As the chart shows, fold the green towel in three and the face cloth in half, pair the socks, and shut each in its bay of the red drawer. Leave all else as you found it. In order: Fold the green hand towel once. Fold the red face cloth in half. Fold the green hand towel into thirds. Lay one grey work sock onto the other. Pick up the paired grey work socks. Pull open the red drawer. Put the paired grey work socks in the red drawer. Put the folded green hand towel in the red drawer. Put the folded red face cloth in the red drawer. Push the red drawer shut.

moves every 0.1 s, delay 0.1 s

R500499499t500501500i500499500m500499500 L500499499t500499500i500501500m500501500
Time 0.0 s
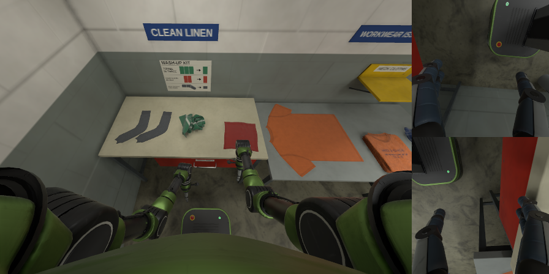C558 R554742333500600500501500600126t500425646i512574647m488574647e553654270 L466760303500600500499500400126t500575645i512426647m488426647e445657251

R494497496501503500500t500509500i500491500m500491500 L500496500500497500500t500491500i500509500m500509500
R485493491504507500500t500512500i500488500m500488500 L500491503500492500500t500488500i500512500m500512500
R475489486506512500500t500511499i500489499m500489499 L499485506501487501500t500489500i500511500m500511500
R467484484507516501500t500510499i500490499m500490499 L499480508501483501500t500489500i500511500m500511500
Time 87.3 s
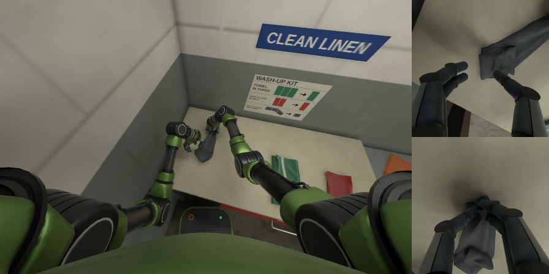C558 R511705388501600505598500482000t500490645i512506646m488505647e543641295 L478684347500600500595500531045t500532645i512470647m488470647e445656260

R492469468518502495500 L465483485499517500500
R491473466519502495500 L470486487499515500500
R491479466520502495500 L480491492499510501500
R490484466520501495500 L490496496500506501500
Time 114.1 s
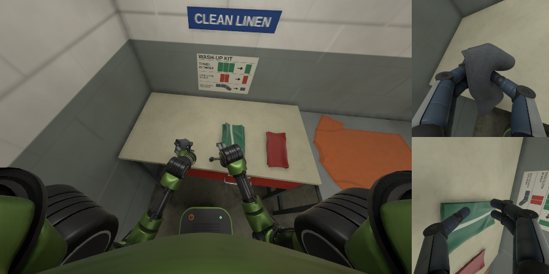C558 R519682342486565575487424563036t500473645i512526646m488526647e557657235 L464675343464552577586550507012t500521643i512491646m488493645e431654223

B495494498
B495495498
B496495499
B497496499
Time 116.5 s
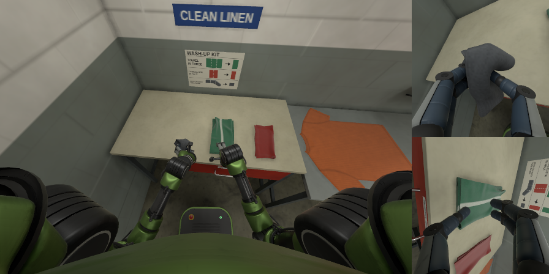C558 R519682342486565575487424563036t500473645i512526646m488526647e557657235 L464674343464552577586550507012t500521643i512491646m488493645e431654223

B498497499
hold
B499500500
B499499500
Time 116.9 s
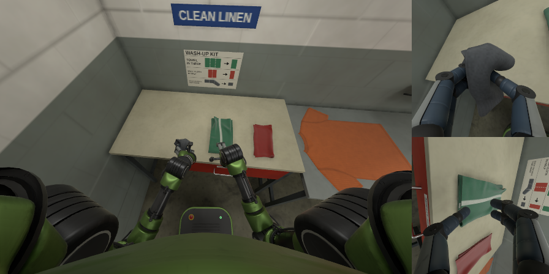C558 R519682342486565575487424563036t500473645i512526646m488526647e556657235 L464674343464552577586550507012t500521643i512491646m488493645e431654223

B498498499
B497497499
B496496499
B495495499
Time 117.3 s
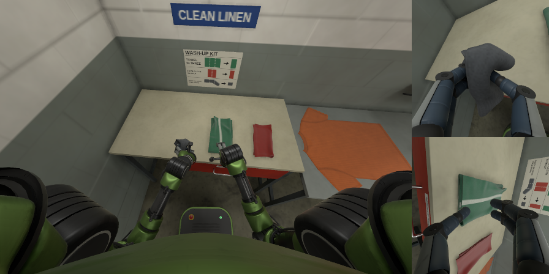C558 R520682342486565575487424563036t500473645i512526646m488526647e557657235 L464675342464552577586550507012t500521643i512491646m488493645e432654223

B494494498
B494493498
B494493498
B493493498
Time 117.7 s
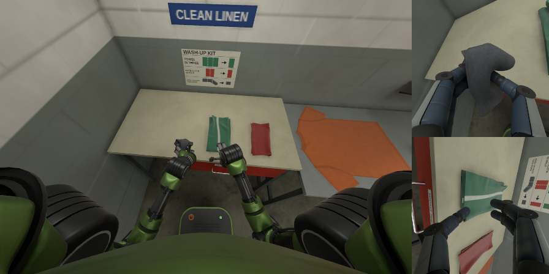C558 R519682342486565575487424563036t500473645i512526646m488526647e557657235 L464675343464552577586550507011t500521643i512491646m488493645e432654223

B493493498
B493493498
B493493498
B493493498
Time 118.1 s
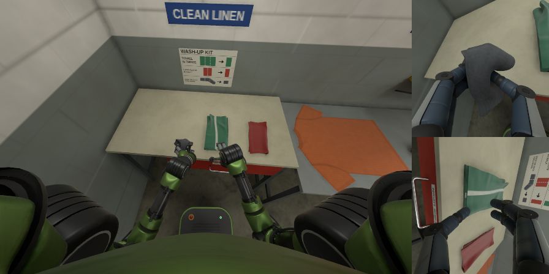C558 R519682342486565575487424563036t500473645i512526646m488526647e557657235 L464675343464552577586550507011t500521643i512491646m488493645e432654223

B494494498
B495495498
B496495498
B497496499
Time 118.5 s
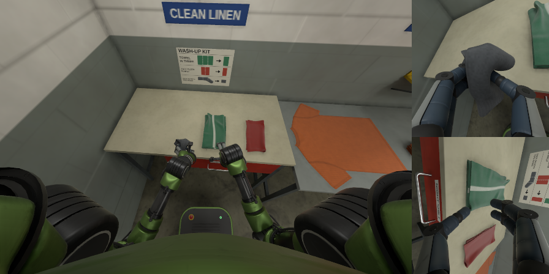C558 R519682342486565575487424563036t500473645i512526646m488526647e557657235 L464674343464552577586550507011t500521643i512491646m488493645e431654223

B498498499
B499499500
hold
B499499500
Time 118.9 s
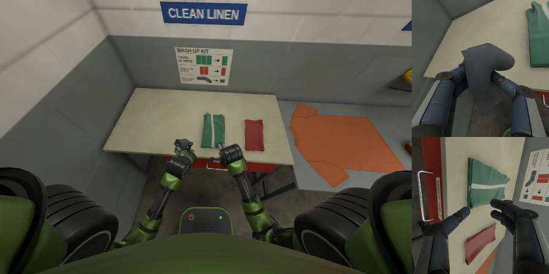C558 R519682342486565575487424563036t500473645i512526646m488526647e556657235 L464674343464552577586550507011t500521643i512491646m488493645e431654223

B498498499
B497497499
B497497499
B496496499
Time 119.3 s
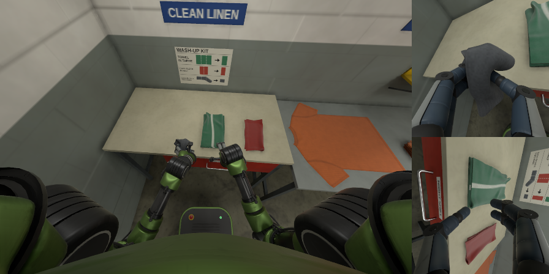C558 R519682342486565575487424563036t500473645i512526646m488526647e557657235 L464675342464552577586550507011t500521643i512491646m488493645e432654223

B495495498
B494494498
B494493498
B493492498
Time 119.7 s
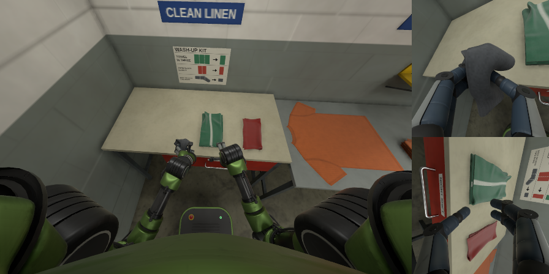C558 R519682342486565575487424563036t500473645i512526646m488526647e557657235 L464675342464552577586550507011t500521643i512491646m488493645e432654223

B492491497
B491491497
B491491497
B490490497
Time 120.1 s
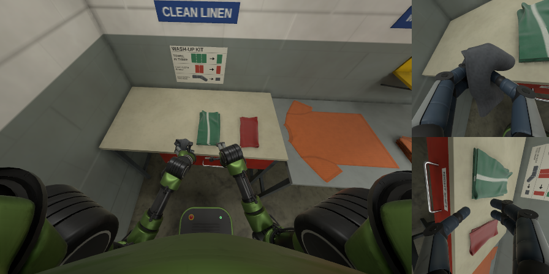C558 R519682342486565575487424563036t500473645i512526646m488526647e557657235 L464675342464552577586550507011t500521643i512491646m488493645e431654223

B490489497
B490489497
B489489496
B488488496
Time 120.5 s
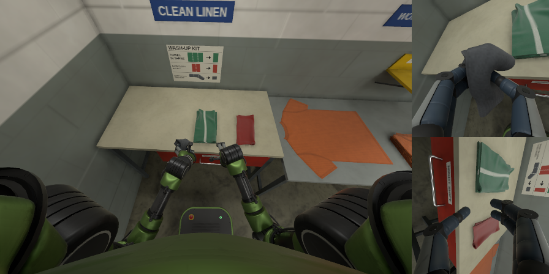C558 R519682342486565575487424563036t500473645i512526646m488526647e557657235 L464675343464552577586550507011t500521643i512491646m488493645e431654223

B488488497
B489488497
B489487496
B488487496
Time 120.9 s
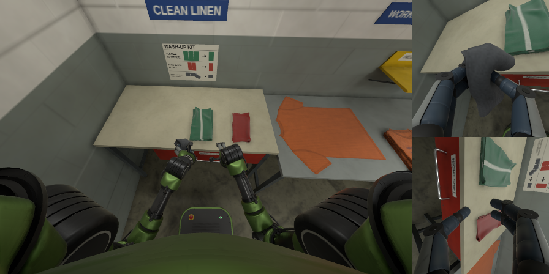C558 R519682342486565575487424563036t500473645i512526646m488526647e557657235 L464674343464552577586550507011t500521643i512491646m488493645e432654223

B488488496
B488488496
B488487496
B488488496
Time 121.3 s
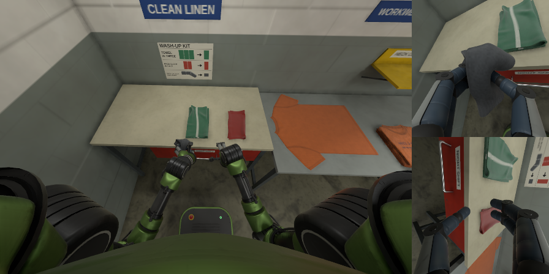C558 R519682342486565575487424563036t500473645i512526646m488526647e556657235 L464675342464552577586550507011t500521643i512491646m488493645e431654223

B489489497
B490489497
B490489497
B490489496
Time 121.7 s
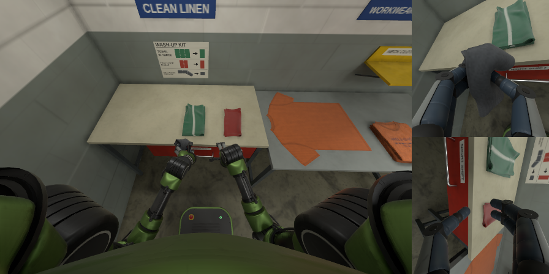C558 R519682342486565575487424563036t500473645i512526646m488526647e557657235 L464674343464552577586550507011t500521643i512491646m488493645e431654223

B490490497
B491490497
B491491497
B492492497
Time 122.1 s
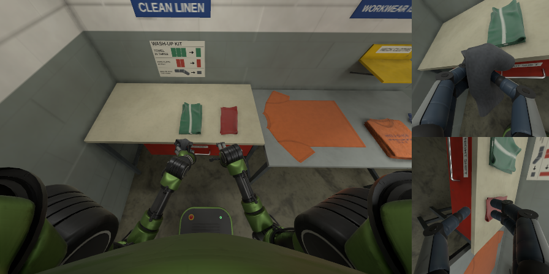C558 R519682342486565575487424563036t500473645i512526646m488526647e557657235 L464674343464552577586550507011t500521643i512491646m488493645e432654223

B493493498
B494493498
B495494498
B495495499
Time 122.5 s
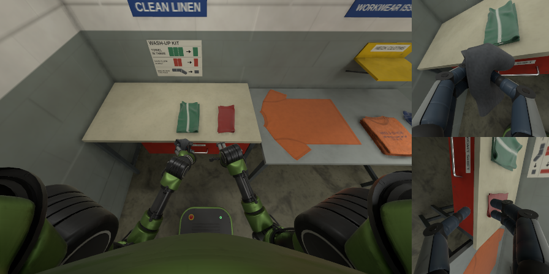C558 R519682342486565575487424563036t500473645i512526646m488526647e557657235 L464675343464552577586550507011t500521643i512491646m488493645e432654223

B496496499
B497497499
B498498499
B498498500
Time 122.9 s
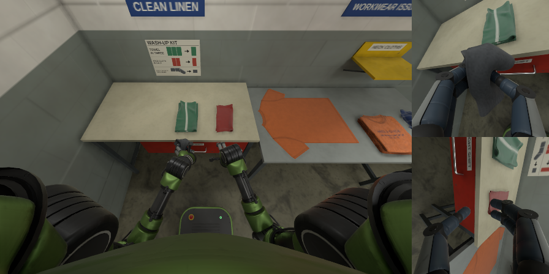C558 R519682342486565575487424563036t500473645i512526646m488526647e557657235 L464674343464552577586550507011t500521643i512491646m488493645e431654223

hold
hold
hold
hold
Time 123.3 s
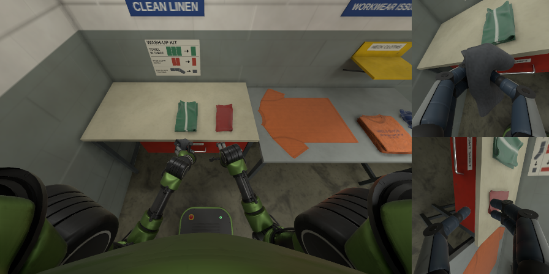C558 R519682342486565575487424563036t500473645i512526646m488526647e557657235 L464675343464552577586550507011t500521643i512491646m488493645e431654223

hold
R499500499m500499500 L499499499
R496505500500501500500t500502500i500499500m500498500 L494500497496500497500
R491512501500502500500t500506498i500496499m500496499 L487500495492499495500
R485519502500503500500t500502500i500499500m500499500 L479501493487498492500
R482523502500503500500t500499500m500501500 L474501493484498490500t500481493
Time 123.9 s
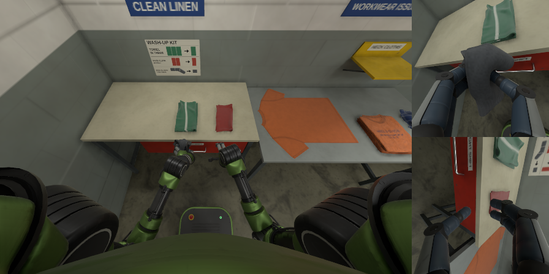C558 R518684343487565575488424564032t500475645i512525646m488524646e556657236 L462675342465557575588548505011t500521643i512491646m488493645e433654223

R480525503500504500500t500497501 L472501492483498489500
R479526503500504500500 L471501492482497488500
R479526503500504501500 L471502491482497489500
R478527503500504501500 L470501491482497489500
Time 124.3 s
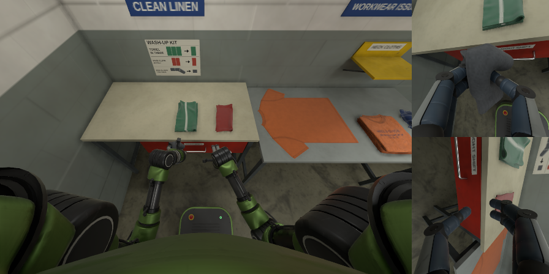C558 R511693344491565576491424564033t500474645i512524646m488525646e556658239 L453676339472575560593536499011t500521644i512492646m488494645e440655225

R477529503500504501500 L468502490482497489500
R475531504500505500500 L465502490483496489500
R473535504500505500500 L461504488486495490500
R470538506500505500500 L458504487490494491500
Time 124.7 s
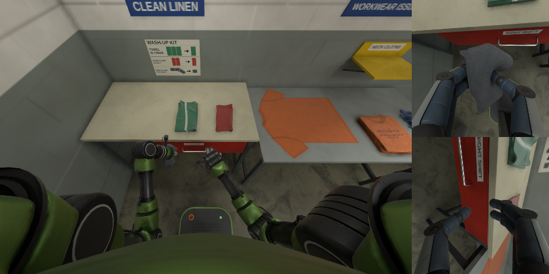C558 R503704346495565576495424564033t500474645i512524646m488525646e553658243 L441677335482589541598522496011t500521644i512492645m488494645e444657234

R471543510500505501500 L456506486495494495500
R473545516500504501500 L457508486499495498500
R479547524500503501500 L460510488501496502500
R485546531 L464511490501497504500
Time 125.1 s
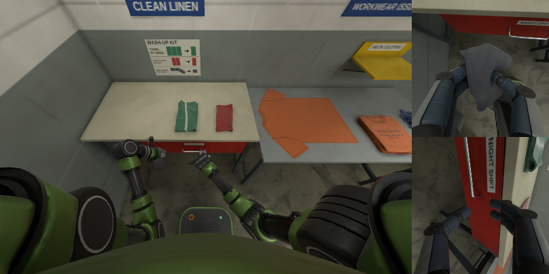C558 R493719350500564576499424564034t500474645i512524646m488525646e546657252 L426680331487594533599513501011t500521644i512492645m488494645e446657238

R490543534 L471510492500498505500
R494538534500500500500 L477509494500499504500
R497531530 L486506496
R499524525 L492502497500500502500
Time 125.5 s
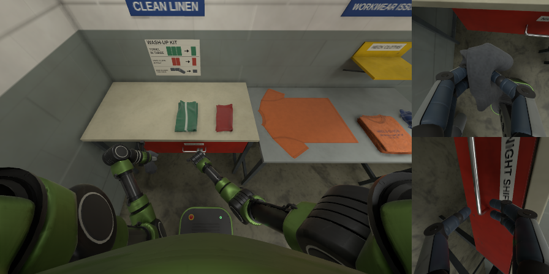C558 R488736362501564577500423564034t500474645i512524646m488525646e536653266 L414684328482593533598518504011t500521644i512492645m488494645e447657238

R500517519
R501512514
R501507508 L501499499
hold
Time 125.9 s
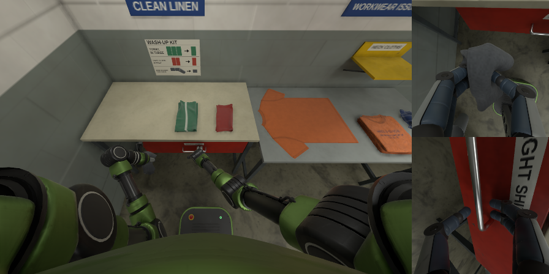C558 R487743370501564577500423564034t500474645i512524646m488525646e529648278 L412684327480592533598519503011t500521644i512492645m488494645e447657238

hold
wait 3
L502499499
hold
L502499499
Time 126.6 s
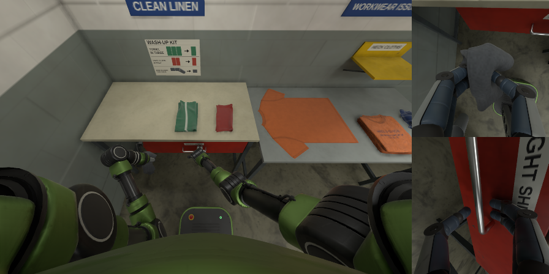C558 R487744371501564577500423564034t500474645i512524646m488525646e528646280 L412684327480592533598520504011t500521644i512492645m488494645e447657238

hold
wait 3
Rt500505500i500496500m500496500
hold
Rt500505500i500496500m500496500
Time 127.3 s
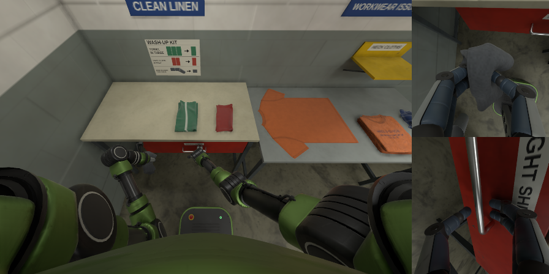C558 R487744371501564577500423564029t500476645i512523646m488523646e528646280 L412684327480592533598520504011t500521644i512492645m488494645e447657238

Rt500505500i500496500m500496500
Rt500505500i500496500m500496500
Rt500505500i500496500m500496500
Rt500505500i500496500m500496500
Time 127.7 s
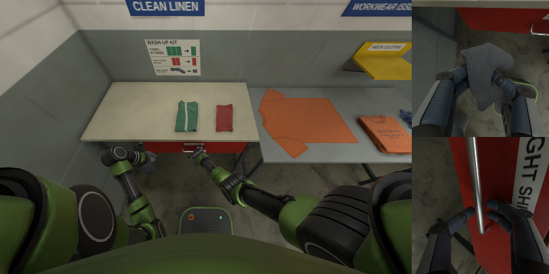C558 R487744371501564577500423564017t500483645i512517646m488518646e528646280 L412684327480592533598520504011t500521644i512492645m488494645e447657238

Rt500505500i500496500m500496500
Rt500505500i500496500m500496500
Rt500505500i500496500m500496500
Rt500505500i500496500m500496500
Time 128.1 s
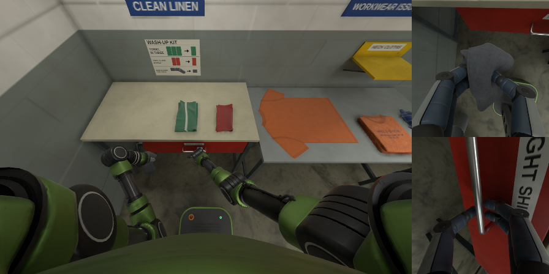C558 R487744371501564577500423564008t500488645i512513646m488514646e528646280 L412684327480592533598520504011t500521644i512492645m488494645e447657238

Rt500505500i500496500m500496500
Rt500504500i500496500m500496500
Rt500501500i500496500m500496500
R501499496i500496500m500495500
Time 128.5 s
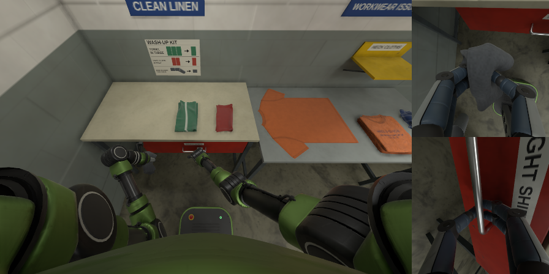C558 R487744370501564577500423564000t500493646i512508646m488509646e528646280 L412684327480592533598520504011t500521644i512492645m488494645e447657238

R501499487t500499500i500496500m500495500
R501499475t500506498i500498499m500498499
R502500461t500514493i500491495m500492495
R502500447t500520489i500481490m500481490
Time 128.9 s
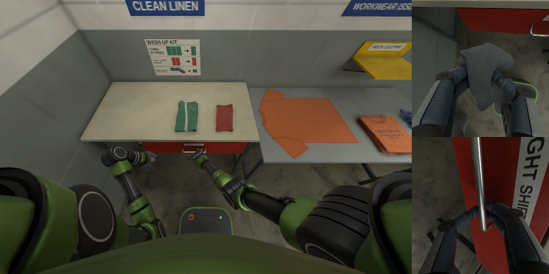C558 R487744364501564577501423564000t500495645i512510648m488510648e531650272 L412685327480592533598520503011t500521644i512492645m488494645e447657237

R501499437t500519488i500478488m500478488
R501499432
R501499431t500518490
R501499431i500482491m500482491
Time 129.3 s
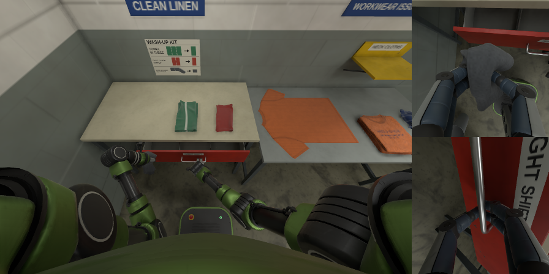C558 R487745345501564576501424564000t500497644i512506646m488506646e538655260 L412684327480592533598520504011t500521644i512492645m488494645e447657237

R501498431i500484492
R501498431
R501499431
R501499431
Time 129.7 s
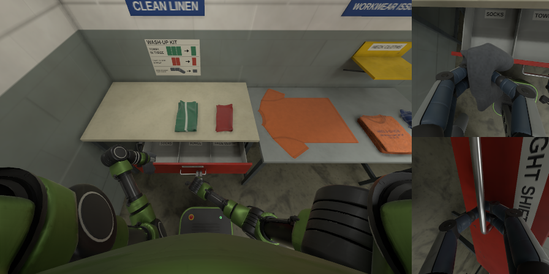C558 R487745319501564577500423564000t500497644i512505645m488506645e551658244 L412684327480592533598520504011t500521644i512492645m488494645e447657237

R501499431 L501499498
R501498432
R501499432
R501499434
